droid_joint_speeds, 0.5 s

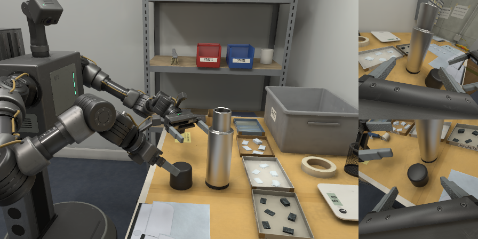R joints 62 61 -41 115 -72 -10 -83, 572 -317 845, 56 43 -70, 61 -79 0, 110. L joints 59 2 -56 85 -24 -32 -121, 659 -175 878, 60 -77 -21, -79 -62 2, 110. Torso joints 531. Camera 671 -1084 1275, -7 93 -35, 100 8 2

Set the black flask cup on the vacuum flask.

[0.01, -0.03, -0.01, -0.02, -0.01, -0.02, -0.01, 0.00, 0.00, -0.02, -0.03, -0.03, 0.04, -0.01, -0.04, 0.00, 0.000]
